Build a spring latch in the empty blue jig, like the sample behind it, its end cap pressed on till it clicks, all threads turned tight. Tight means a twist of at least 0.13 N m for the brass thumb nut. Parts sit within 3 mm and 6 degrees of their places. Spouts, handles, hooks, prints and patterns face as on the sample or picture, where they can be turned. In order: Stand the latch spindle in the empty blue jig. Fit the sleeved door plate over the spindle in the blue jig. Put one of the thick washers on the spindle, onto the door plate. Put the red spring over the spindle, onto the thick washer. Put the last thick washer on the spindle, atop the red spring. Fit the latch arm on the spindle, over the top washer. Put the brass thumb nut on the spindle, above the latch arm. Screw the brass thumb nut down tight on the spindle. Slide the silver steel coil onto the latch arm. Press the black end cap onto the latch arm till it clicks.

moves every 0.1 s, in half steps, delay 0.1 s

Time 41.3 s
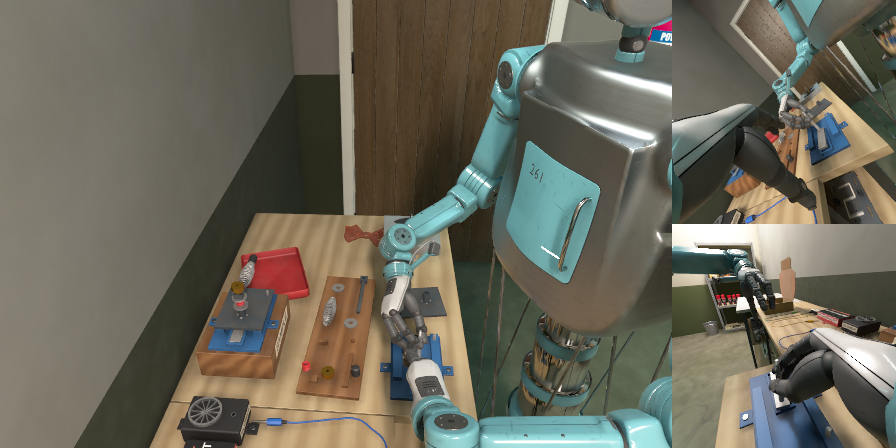C532 R535684432547568444430491429014t516532624i524560625m507562625e583643521 L528670388495590544512544411096t515512623i524395624m506394625e599627342

Rt499498500
R502500501500508500500
R502502501501518498500
R503504503501526496500
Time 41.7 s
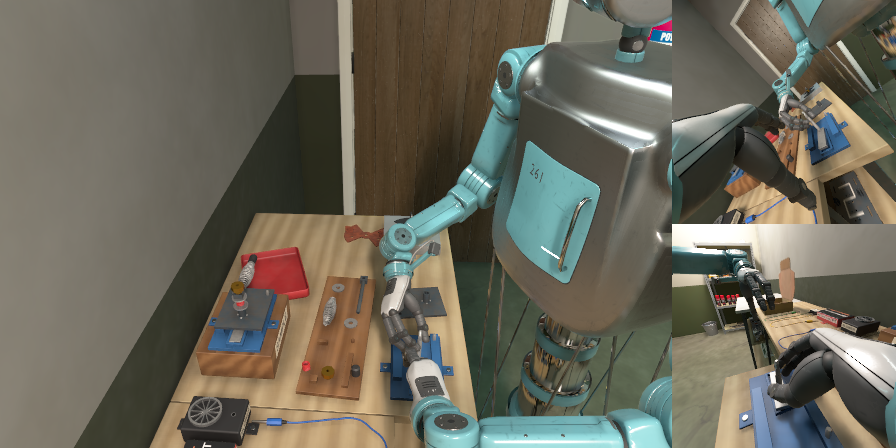C532 R535684432546568443429490431022t515528624i524565625m507565625e584643521 L528670388495590544512544411096t515512623i524395624m506394625e599627342

R503504503502532494500
R505506504502534494500
R506506502501532496500
R503506503500532494500
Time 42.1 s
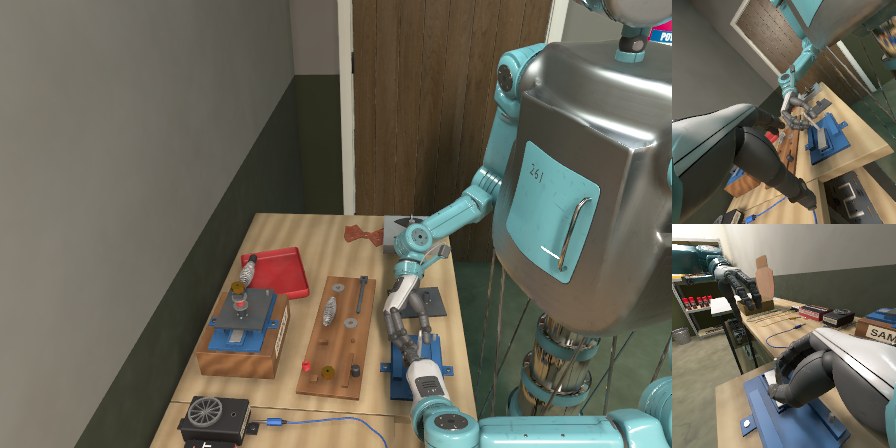C532 R535685432534567435414495450022t515528624i524565625m507565625e597644520 L528670388495590544512544411096t515512623i524395624m506394625e599627342

R503504503501534493500e551498486
R503504503502532494500e546496490
R504504501501528496500e540496487
R502502501500520497500e529496488
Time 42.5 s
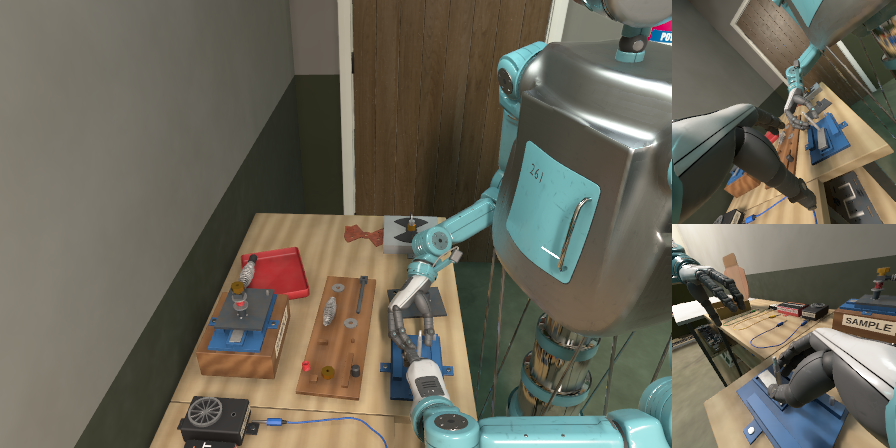C532 R535685433521567429404499471022t515528624i524565625m507565625e606643517 L528670388495590544512544411096t515512623i524395624m506394625e599627342

R502502501501510498500
hold
hold
hold
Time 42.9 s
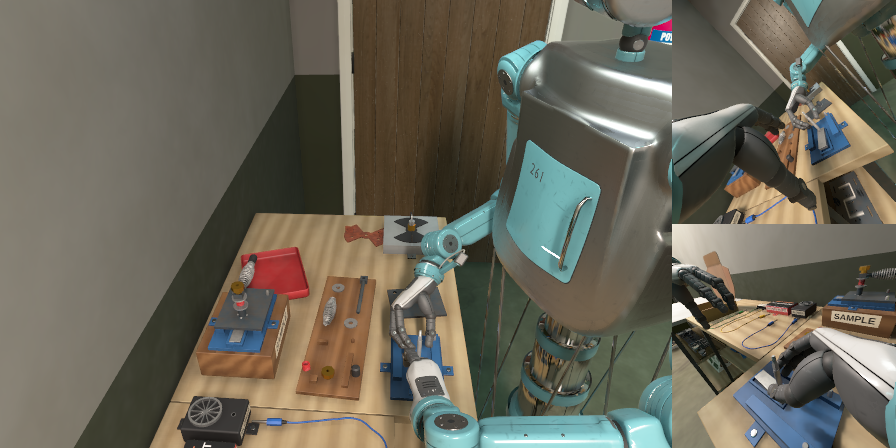C532 R535686433517567428403500477022t515528624i524565625m507565625e608643516 L528670388495590544512544411096t515512623i524395624m506394625e599626342

Rt500504500i500496500m500495500
Re492500512
R499500502i500495500
Rt500503500i500495500m500495500
Ri500495500m500495500
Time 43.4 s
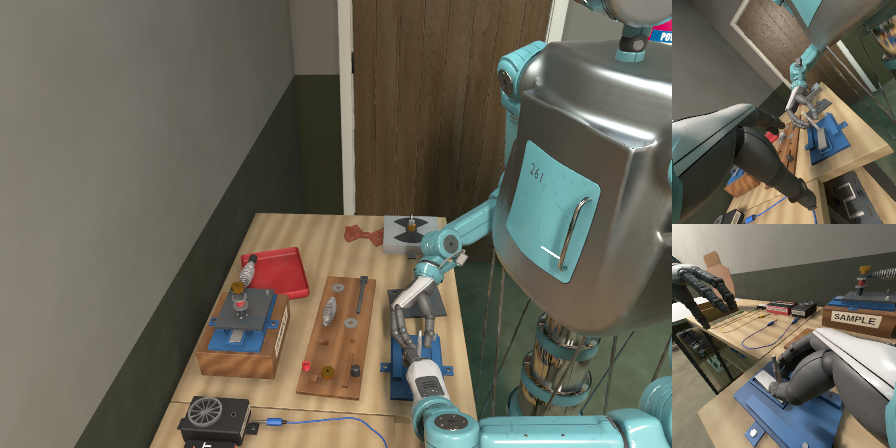C532 R535686433517567428403500477015t515531624i524562625m507561625e607643517 L528670388495590544512544411096t515512623i524395624m506394625e599627342

Rt500503500i500495500m500495500
Rt500503501i500495500m500495500
Ri500495500m500495500
Rt500504500i500494500m500495500
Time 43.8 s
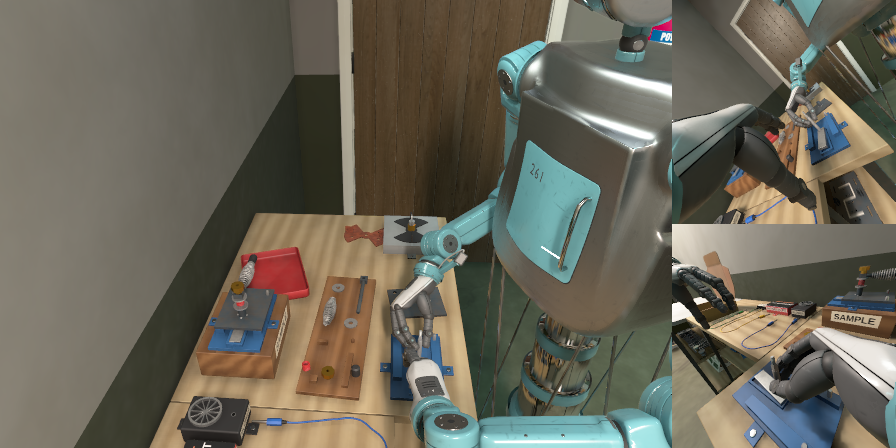C532 R535686433517567428403500477007t515534624i524556626m507555625e607643518 L528670388495590544512544411096t515512623i524395624m506394625e599627342

Rt500504499i499498499m499499499
Rt501511496i498495497m499497497
Rt502518493i497493496m499494496
R500500500t502518493i498491496
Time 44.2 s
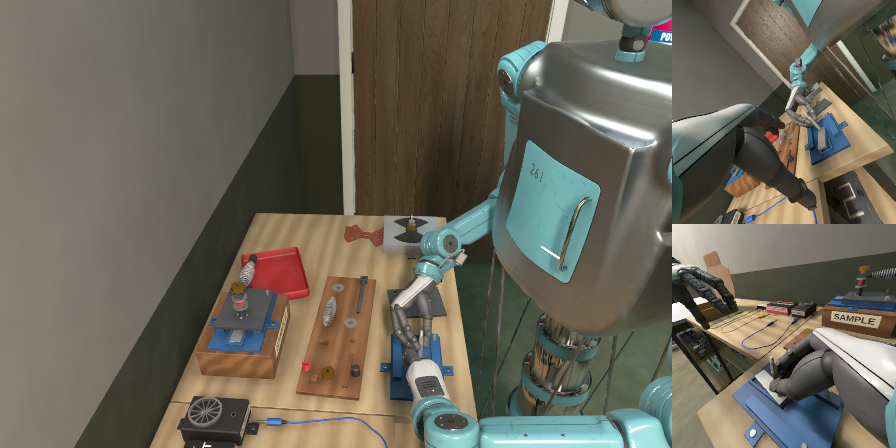C532 R535686433517567428403500477003t515536624i524554625m506553625e607643518 L528670387495590544512544411096t515512623i524395624m506394625e599627342

Ri498490496m499492496
Rm499491496
Rt502513496i498491497m500492497
Rt502510496i498493497m500494497
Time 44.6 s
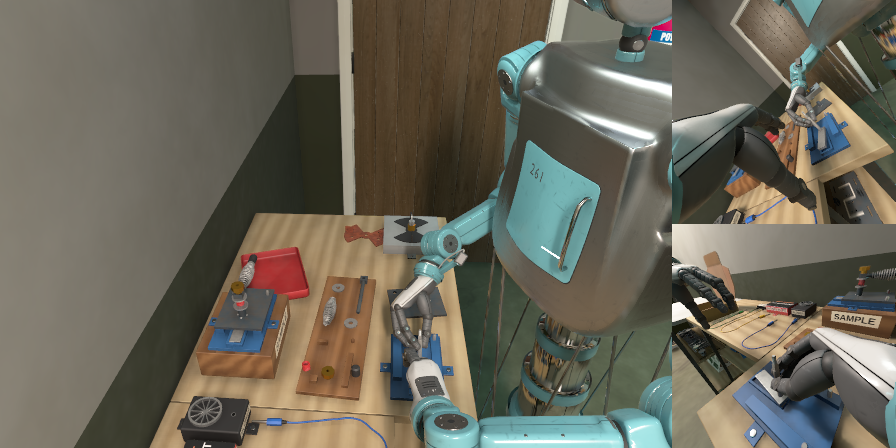C532 R535686433517567428403500477002t515537624i524554625m506553625e607643517 L528670388495590544512544411096t515512623i524395624m506394625e599627342

R500500500
R500496500t501511496i498493497
R500492500e496500507
R498488499498500499500e491500513
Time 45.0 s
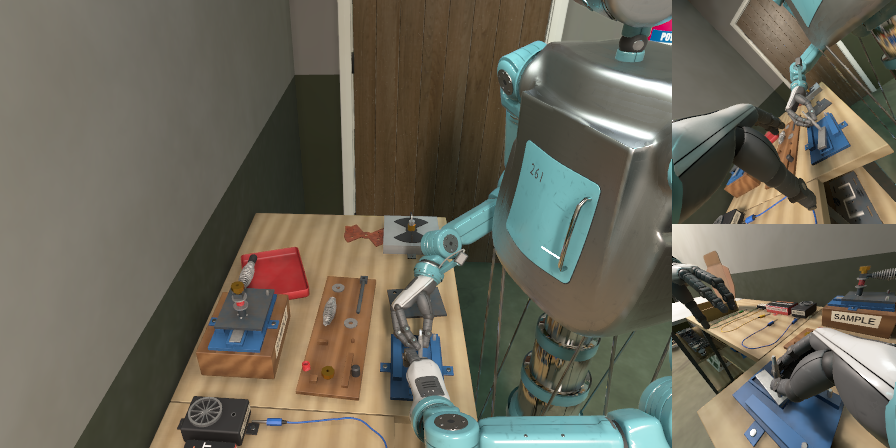C532 R535685433517567428403500477002t515536624i524554625m506553625e607643518 L528670388495590544512544411096t515512623i524395624m506394625e599627342

R497488500497498497500t502513496e485500514
R494492500495496493500m500495498
R492496501494494489500t502515495i498491497
R490500499492492488500t501516494m500493497
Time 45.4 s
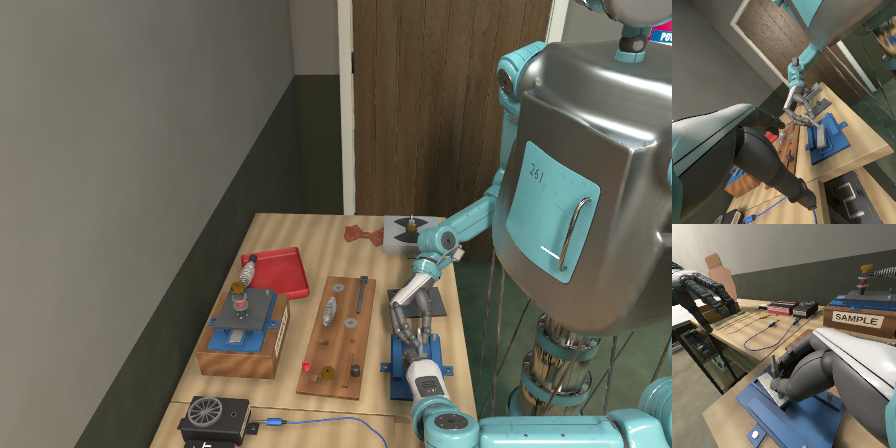C532 R535684433522564426403504475002t515537624i524555625m506553625e603643521 L528670388495590544512544411096t515512623i524395624m506394625e599627342

R490500499492492488500t501517494i498489496
R492500501492492488500
R492500501494492489500
R493500502494494492500
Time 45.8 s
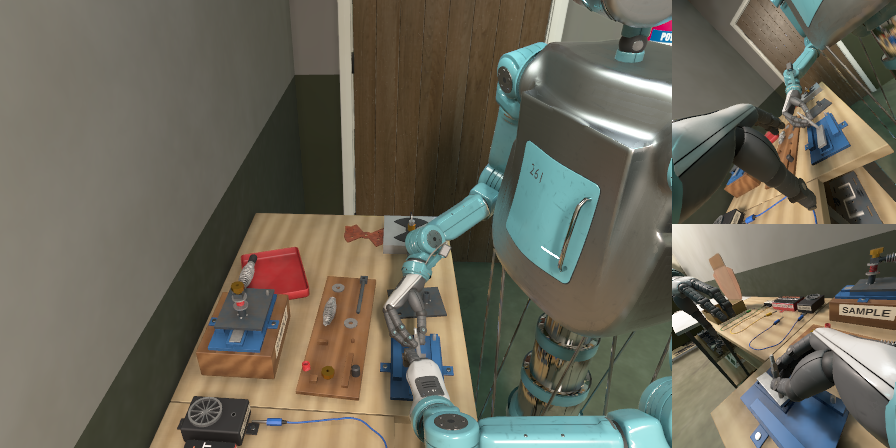C532 R533684433530559425405510469002t515537624i525554626m507553625e597643523 L528670388495590544512544411096t515512623i524395624m506394625e599627342

hold
R500500500498500499500
hold
hold
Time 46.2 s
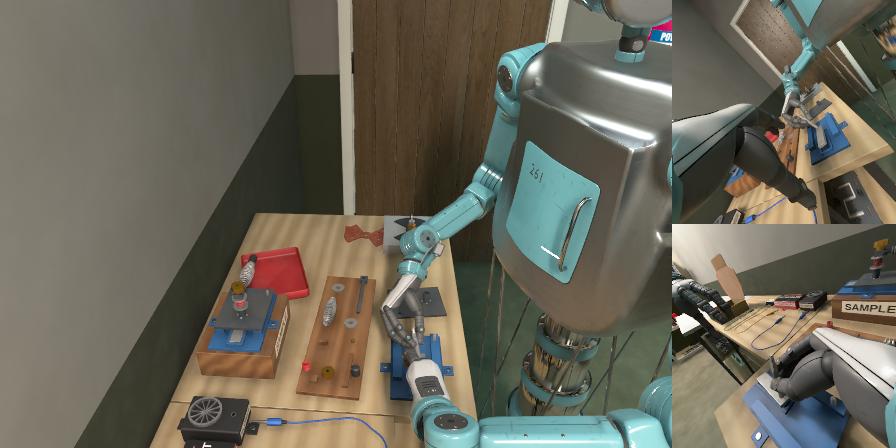C532 R533684433533556424406512467002t515537624i525554626m507553625e593643524 L528670388495590544512544411096t515512623i524395624m506394625e599627342

R496502499497496500500
R494504498494494500500
R493506499492492501500
R494506498492492501500
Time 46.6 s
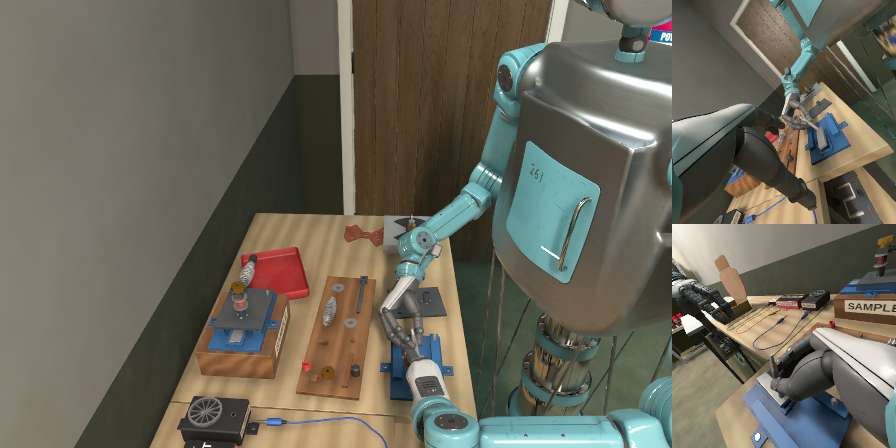C532 R532685433535554424407511464002t515537624i525554626m507553625e591643525 L528670388495590544512544411096t515512623i524395624m506394625e599627342

R496506499
R497504500
R502504501t503516494
R502502501500498500500
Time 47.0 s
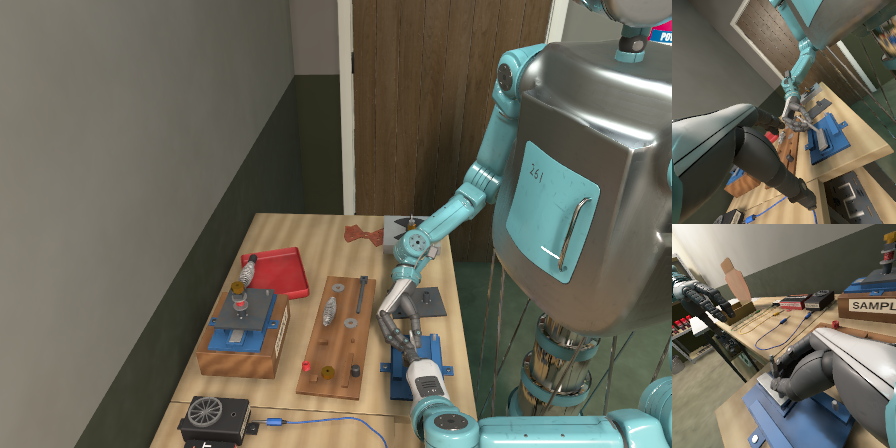C532 R532686432538552424408509461002t515537624i525554626m507553625e588642525 L528670388495590544512544411096t515512623i524395624m506394625e599627342

R502502501
R500500503
R502500501503500500500
R498500499506500500500
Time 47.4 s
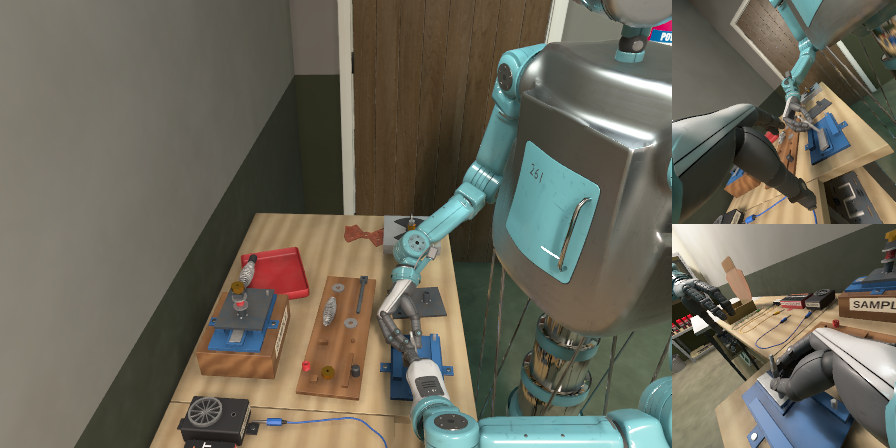C532 R532686433538553424409510461002t515537624i525554626m507553625e588642525 L528670388495590544512544411096t515512623i524395624m506394625e599627342

R497500497506502500500
R496500499
R501500498502502510500
R507502498501502520500
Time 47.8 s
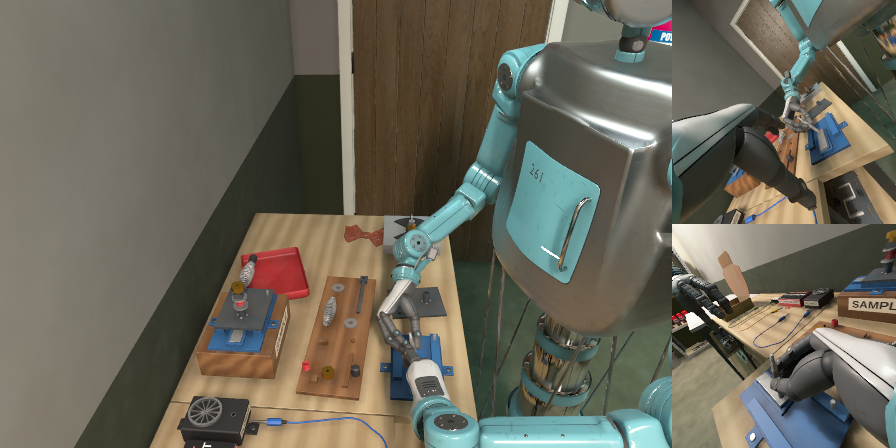C532 R531687432537555426408511462002t515537624i525554626m507553625e588642525 L528670388495590544512544411096t515512623i524395624m506394625e599627342

R515502497502500525500
R515502497502498525500
R511502499501498517500
hold
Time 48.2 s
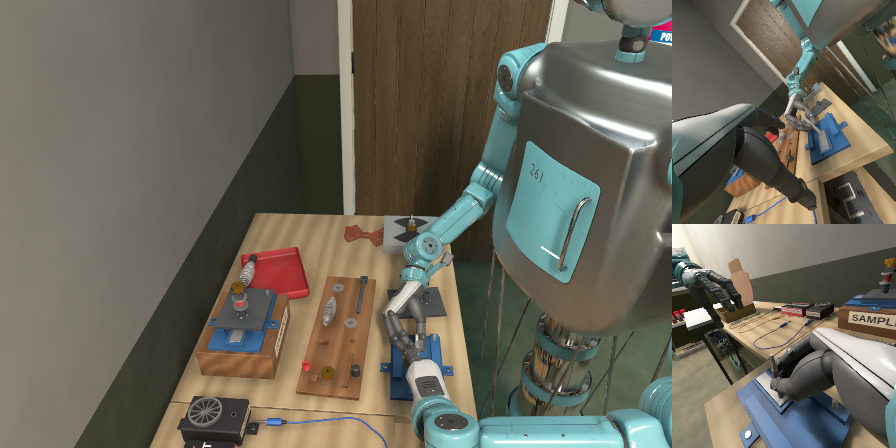C532 R534688432527562427408495462002t515537624i525554626m507553625e593642526 L528670388495590544512544411096t515512623i524395624m506394625e599627342

hold
R500500500
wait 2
R500500500502500501500t502512496i497492497m499495497
Rt501504499i499497499m500498499
Rt500499500i500501500m500501500
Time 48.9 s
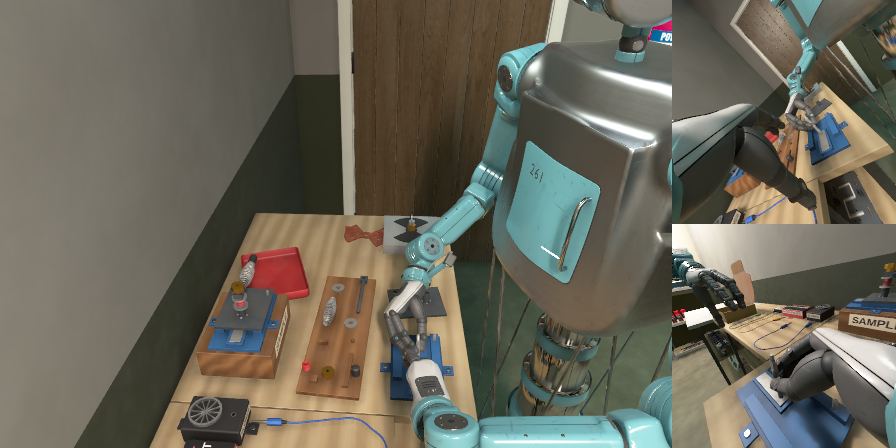C532 R534688432526563427408494461002t515537624i524555626m507553625e593642526 L528670388495590544512544411096t515512623i524395624m506394625e599627342

Rt500499500i501501500
Rt500499500i500502500m500503500
Rt500498500i500502500m500503500
Rt500495499i500507499m500508500
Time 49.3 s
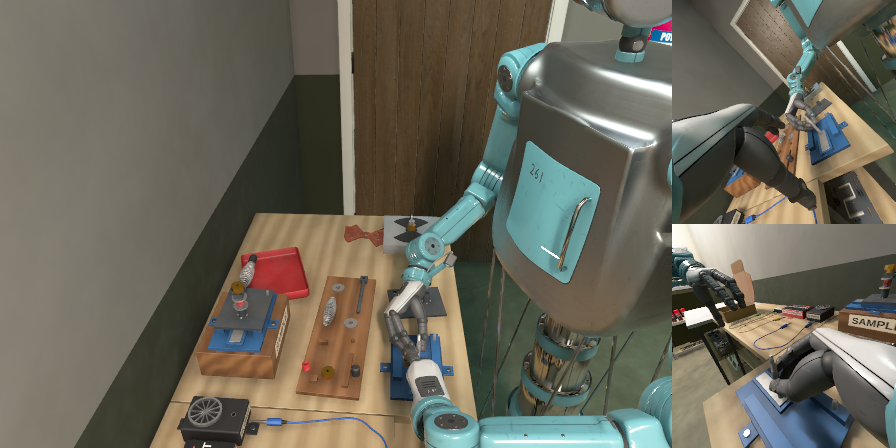C532 R534688432526563427408494461006t515534624i525556626m507554625e593642526 L528670388495590544512544411096t515512623i524395624m506394625e599627342

Rt500487500i500512500m500513501
Rt500489500i499511500m500513500
Rt500494500
hold
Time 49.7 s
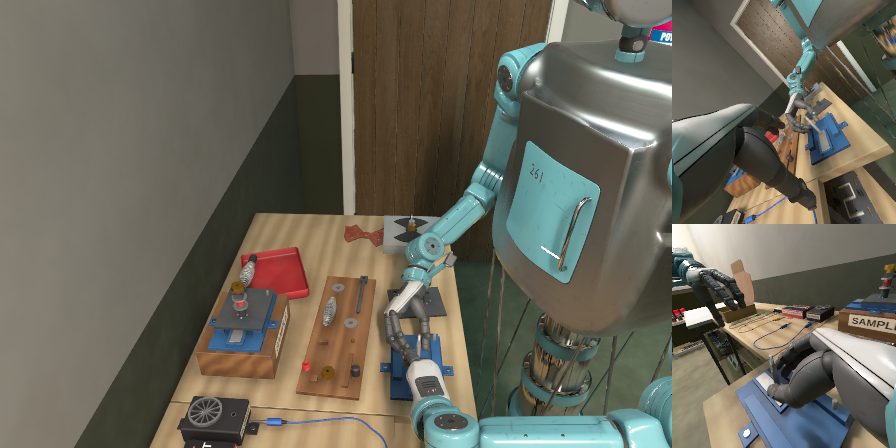C532 R534688432526563427408494461029t515524624i524568626m507567625e593642526 L528670388495590544512544411096t515512623i524395624m506394625e599627342

Rt500501500
R500498500
R500480500
R500462500
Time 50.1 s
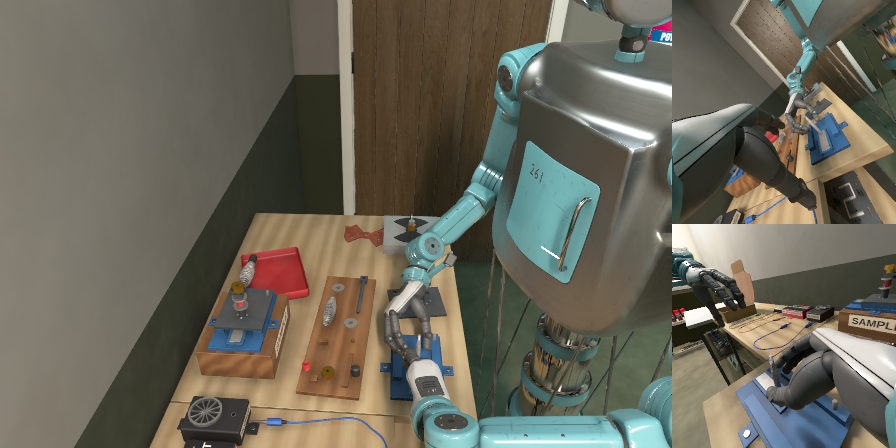C532 R534686432527563427408494461030t515524624i524569626m507570625e593642526 L528670388495590544512544411096t515512623i524395624m506394625e599627342

R502446501500498500500
R502442504503494503500
R502458510506484511500
R503478515510474516500
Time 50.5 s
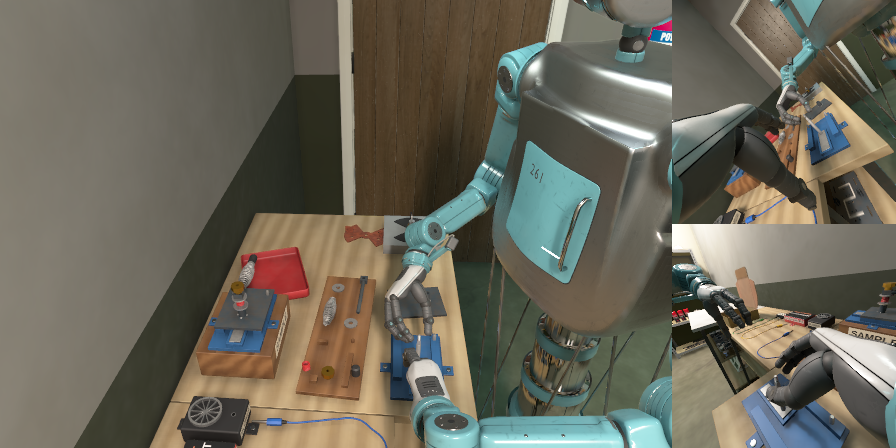C532 R534676433528566430410492457030t515524624i524569626m507570625e593641528 L529670387495590544512544411096t515512623i524395624m506394625e599627342

R503492521510470519500
R504496522510468519500
R506498521510468519500
R506498521511468520500
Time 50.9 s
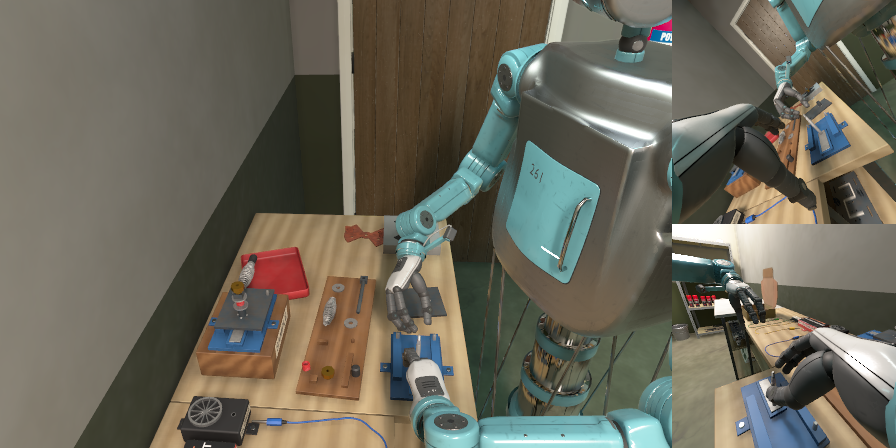C532 R535675437532574441422485439030t515524624i524569626m507570625e586639534 L528670388495590544512544411096t515512623i524395624m506394625e599627342

R506498521511468520500
R506498521509468521500
R506498521509468521500
R507500522510468519500
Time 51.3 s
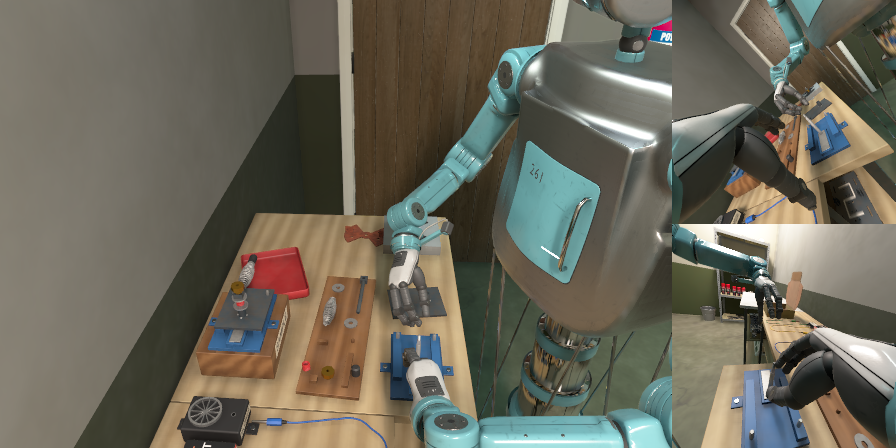C532 R537675443532584455443480420030t515524624i524569626m507570625e577633541 L528670388495590544512544411096t515512623i524395624m506394625e599627342

R507500522510466519500
R506500524508466518500
R506500521508466518500
R507500522508468518500
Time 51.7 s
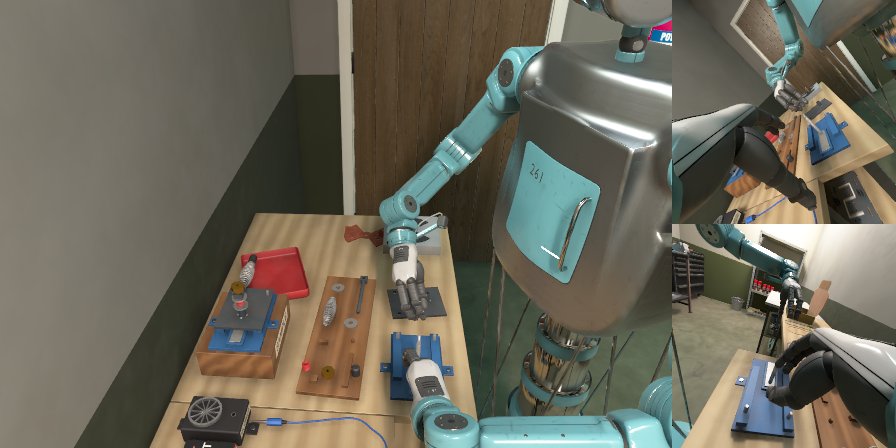C532 R538675448529590469467479408030t515524624i524569626m507570625e571630543 L528670388495590544512544411096t515512623i524395624m506394625e599627342

R507500522507468519500
R507500522507466519500
R507502522508466518500
R509502523507466517500
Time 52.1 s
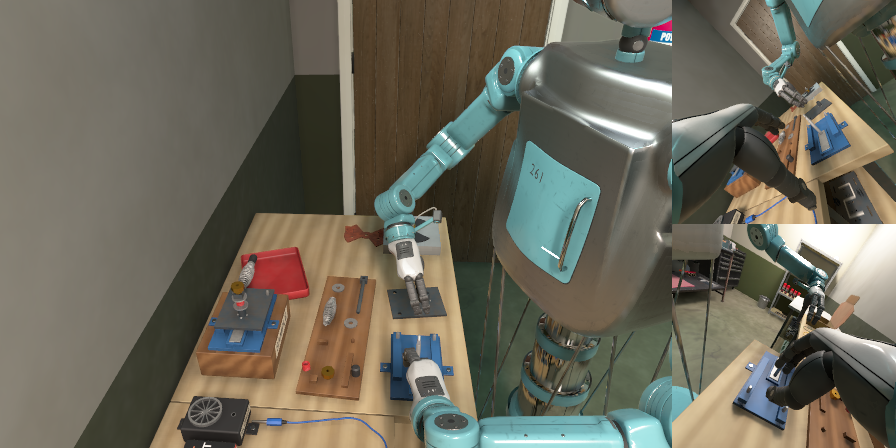C532 R539676453522595480493482402030t515524624i524569626m507570625e567627545 L528670388495590544512544411096t515512623i524395624m506394625e599627342

R509502523506466518500
R509502523507466517500
R507502522507466517500
R507502522507464517500
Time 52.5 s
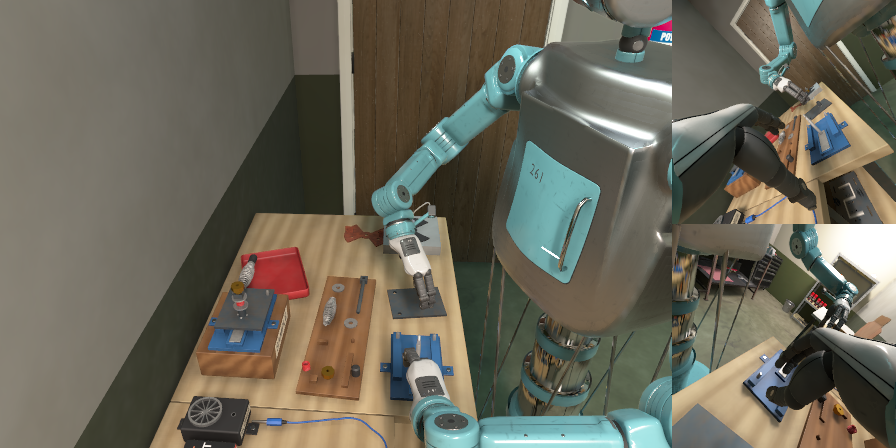C532 R541676458514598489519487403030t515524624i524569626m507570625e563624546 L528670388495590544512544411096t515512623i524395624m506394625e599627342

R509502523504464517500
R509504526504466517500
R509504526505466515500
R507504525505464515500
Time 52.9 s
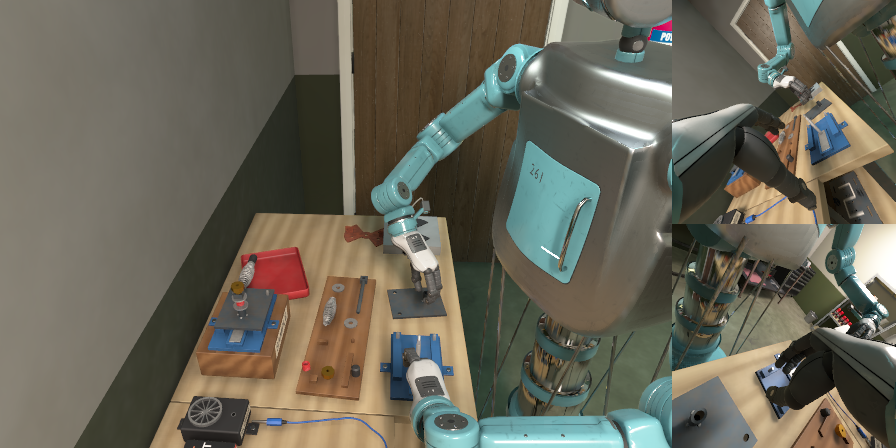C532 R542677463505600494541493409030t515524624i524569626m507570625e562622547 L528670388495590544512544411096t515512623i524395624m506394625e599627342

R509504523505464515500
R507504525504464514500
R509506526505464512500
R509506526505464512500
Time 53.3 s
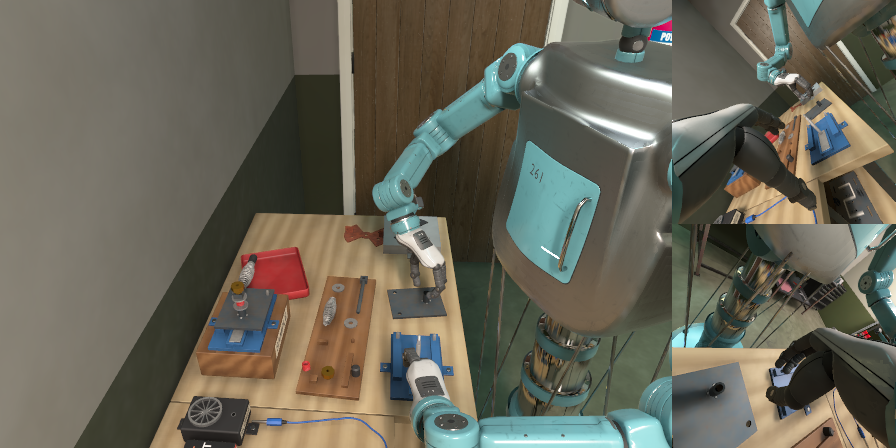C532 R543678469494600498566502425030t515524624i524569626m507570625e559620548 L528670388495590544512544411096t515512623i524395624m506394625e599627342

R507506525504464514500
R507506525502464513500
R509506526504464511500
R509506526504462511500
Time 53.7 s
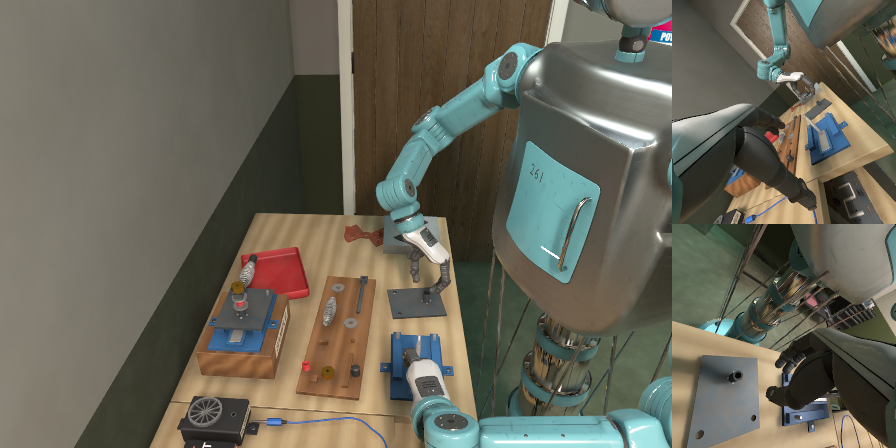C532 R545679474487599498581510442030t515524624i524569626m507570625e558618549 L528670388495590544512544411096t515512623i524395624m506394625e599627342

R509506526504462511500
R509508526504462511500
R508512528505464510500
R506518526503464508500
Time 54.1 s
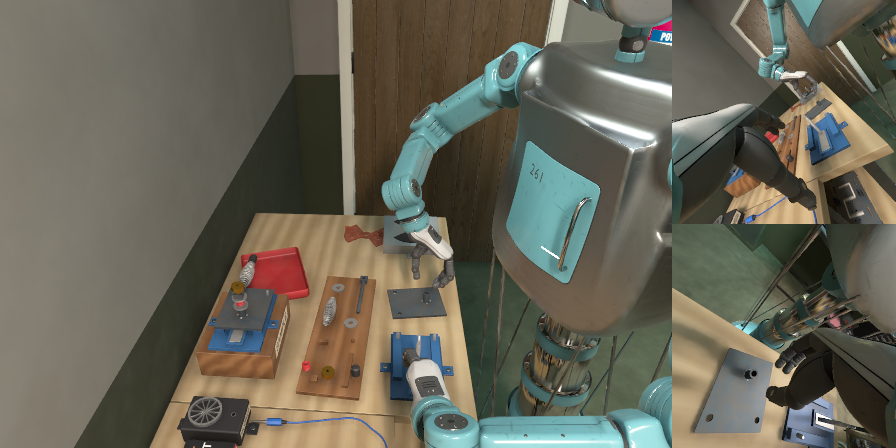C532 R546681480479598495593519469030t515524624i524569626m507570625e557616551 L528670388495590544512544411096t515512623i524395624m506394625e599627342

R506526518502472507500
R504532511502484504500
R502522504502494501500
R500508503500498500500
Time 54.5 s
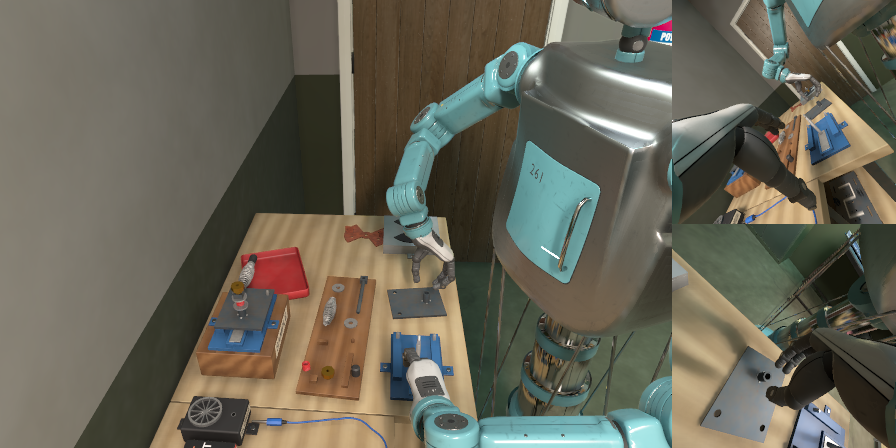C532 R547686483476597493596522483030t515524624i524569626m507570625e558617550 L528670388495590544512544411096t515512623i524395624m506394625e599627342

R500500500
hold
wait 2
R503514500
R504530498
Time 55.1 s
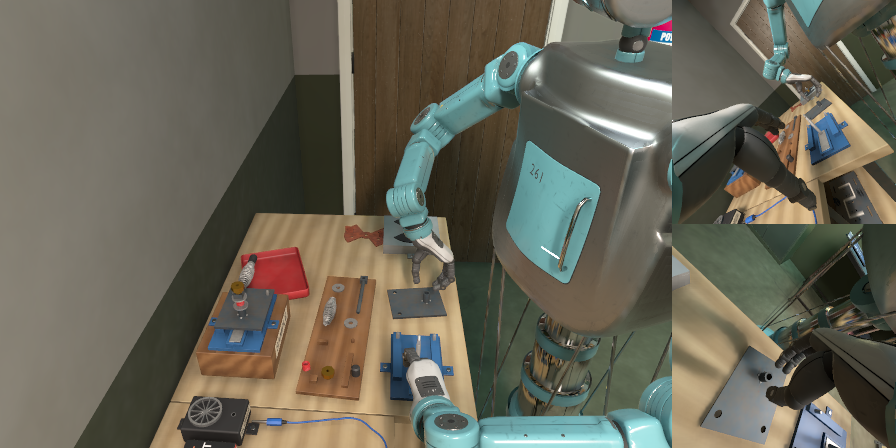C532 R547686483476597493596522483030t515524624i524569626m507570625e558617550 L528670388495590544512544411096t515512623i524395624m506394625e599627342

R504538498
R503538500
R502532501
R499522502
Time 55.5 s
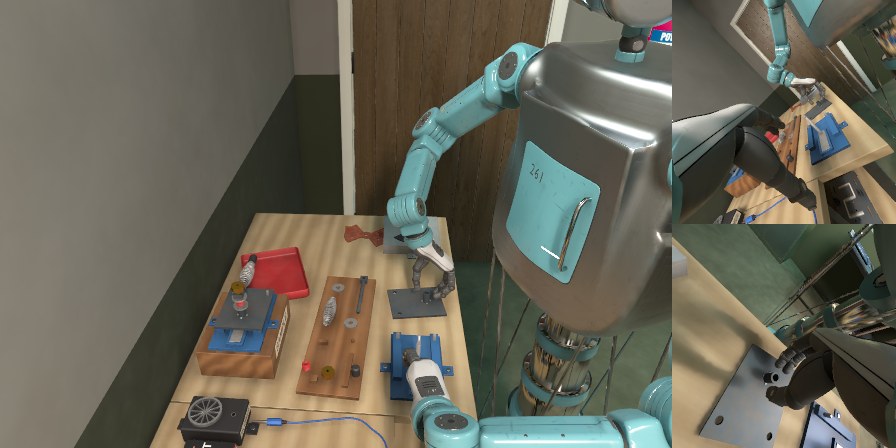C532 R548694482476597493596522483030t515524624i524569626m507570625e559620548 L528670388495590544512544411096t515512623i524395624m506394625e599627342

R500512500
hold
hold
Ri500501500
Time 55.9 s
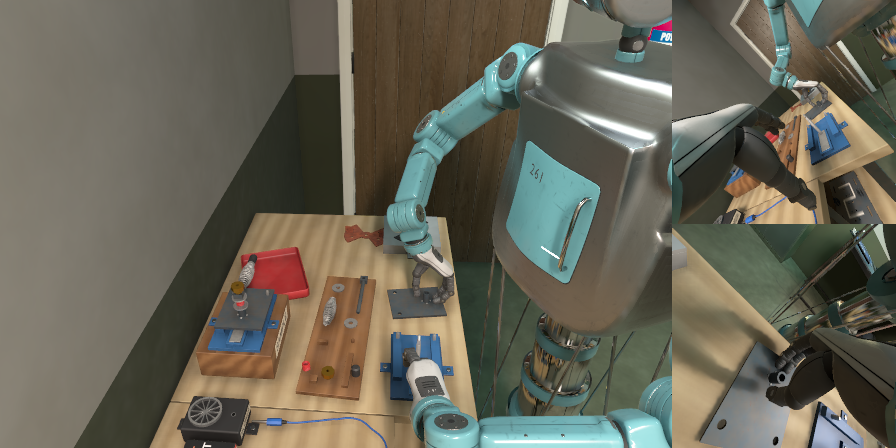C532 R548696482476597493596522483030t515524624i524568625m507570625e559620548 L528670388495590544512544411096t515512623i524395624m506394625e599627342

hold
Rt500504500i500495500m500496500
hold
Ri500495500m500496500
Rt500503501i500494500m500496501
Rt500503501i500495500m500496501
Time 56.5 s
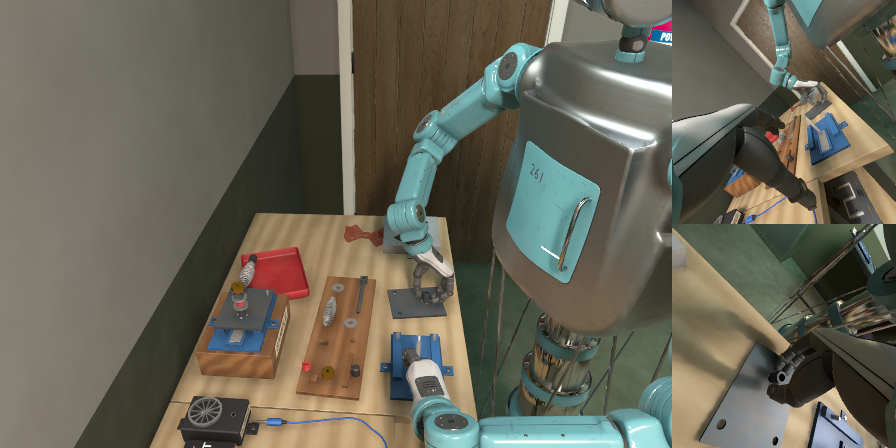C532 R548696482476597493596522483021t515528624i524563626m507565625e559621548 L528670388495590544512544411096t515512623i524395624m506394625e599627342

Rt500504500i500494500m500495500
Rt500506500i500494500m500494500
Rt500506500i500499500m500494500
Rt499500500m500494500
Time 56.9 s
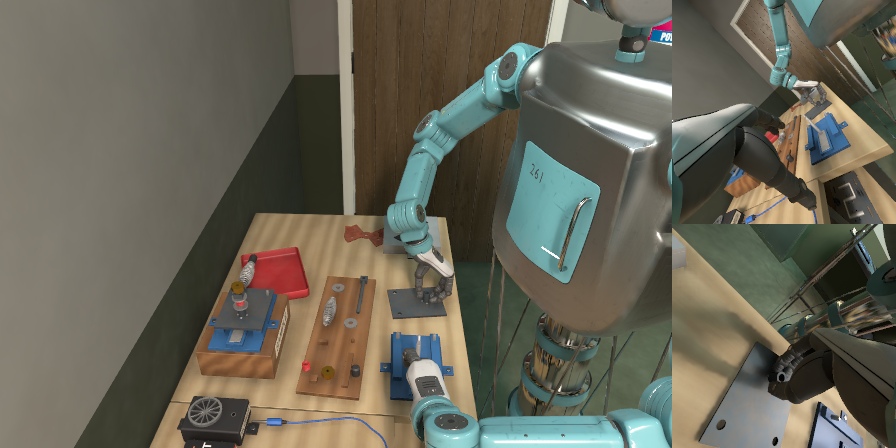C532 R548696482476597493596522483013t516531625i524558626m507560626e559621548 L528670388495590544512544411096t515512623i524395624m506394625e599627342

Rm500494499
Rt500507498i499494499m499498499
Rt501515496i499491497m499496497
Rt501518495i498490497m499494497
Rm500494497
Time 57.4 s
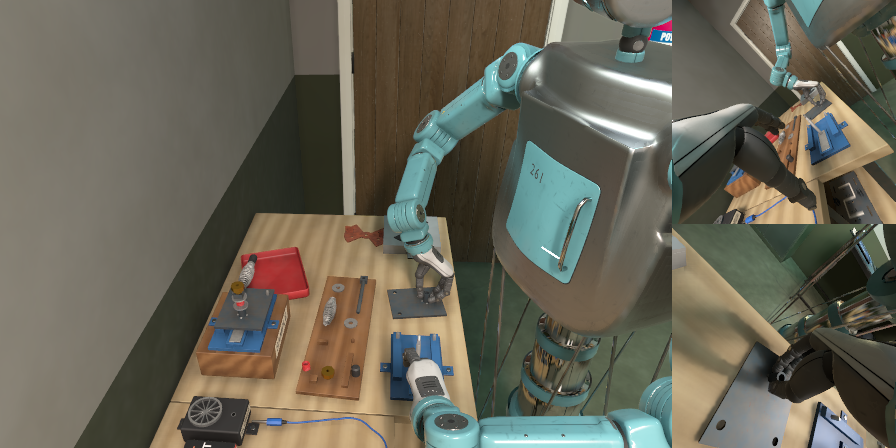C532 R548696482476597493596522483009t515533625i524558626m506556626e559621548 L529670388495590544512544411096t515512623i524395624m506394625e599627342

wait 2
R500494500t501517494i498490496
R500486500t501519493i498489496m499493496
R500476500t501521492i498488495m499492495
R500470500
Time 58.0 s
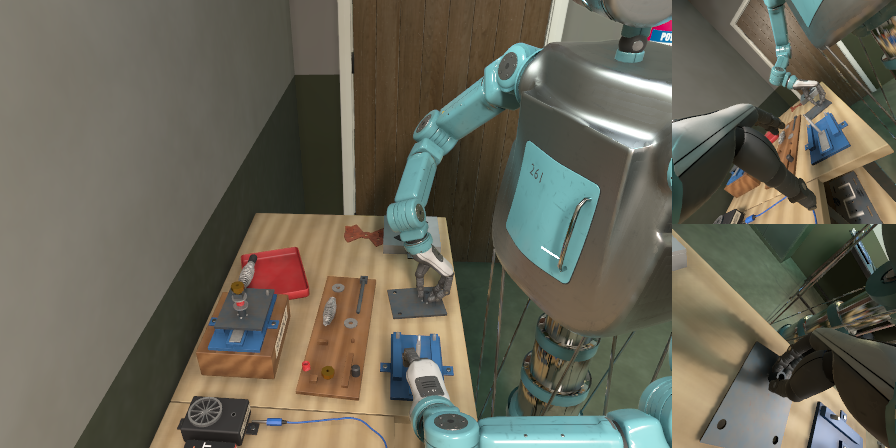C532 R548695482477597493596522483008t516534625i524558626m506556625e559620548 L528670388495590544512544411096t515512623i524395624m506394625e599627342

R500468500i497487495m500492496
R500466500i497488496
R500476500
hold
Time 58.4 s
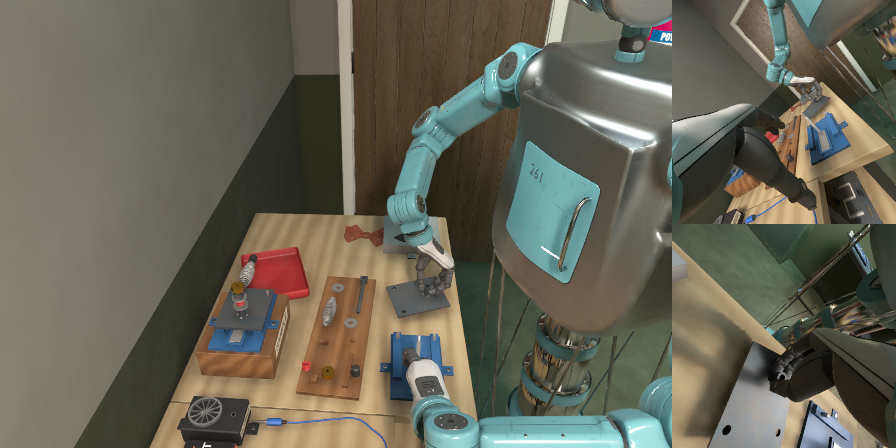C532 R548690483477597493596522483007t514534625i525557626m507556625e558618550 L528670388495590544512544411096t515512623i524395624m506394625e599627342

hold
R500476500
R500458497500502503500t504521492i496488495
R498452487500512503500
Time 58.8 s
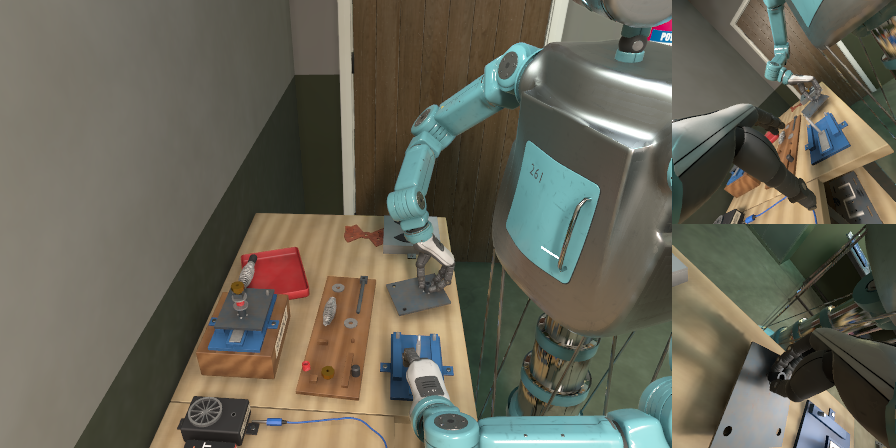C532 R548687483477597493596522483007t514534625i525557626m507556625e558617550 L528670388495590544512544411096t515512623i524395624m506394625e599627342

R497460476499524502500
R493468468499532502500
R493476462497536503500
R492480461499538504500
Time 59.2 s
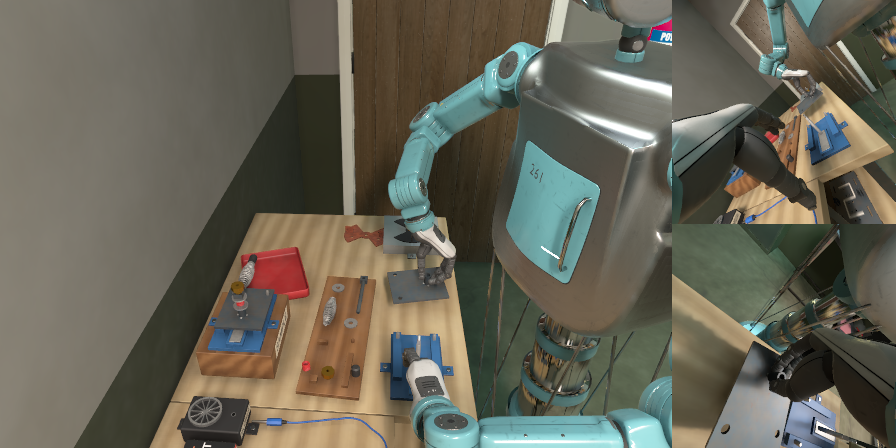C532 R547679478475597497591523466008t515534625i525557626m507556625e557617550 L528670388495590544512544411096t515512623i524395624m506394625e599627342

R490480460499540504500
R491480458497540503500
R492482461497540503500
R492482461499538504500
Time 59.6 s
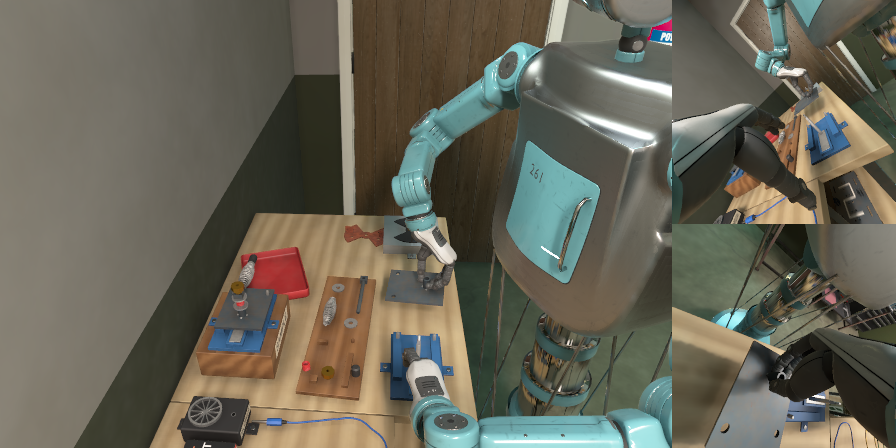C532 R544676470473596504578524442008t515534625i525557626m507556625e557621546 L528670388495590544512544411096t515512623i524395624m506394625e599627342

R492482461499538504500
R490482460499538504500
R492484461500540503500e509528468
R492482461500540503500
